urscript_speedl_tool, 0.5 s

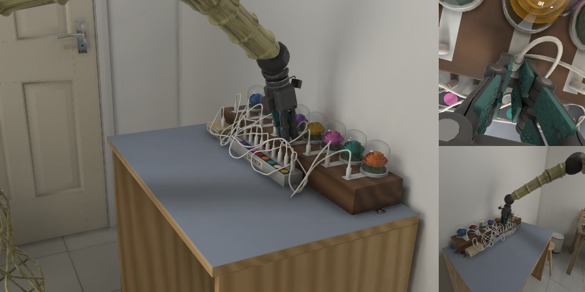R 200 488 1401, 24 96 12, 42 0 -91, 11. Base. Camera 591, 1 35 94, 100 -1 0

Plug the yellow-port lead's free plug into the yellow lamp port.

speedl(in_tool([-0.010, -0.001, -0.009, 0.00, -0.23, 0.00]), a=5)
rq_move(255)
set_base([0.000, 0.000, 0.000])
